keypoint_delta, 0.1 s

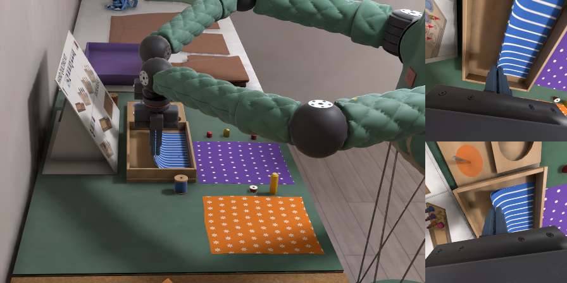R -121 823 1857, 1 100 -1, 99 -1 10, 2. L -102 823 1667, 0 100 0, 99 0 11, 2. Camera 891, 3 43 90, 100 -6 0

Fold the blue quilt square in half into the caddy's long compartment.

R483514498503500501494501500 L483515498494500500503500501
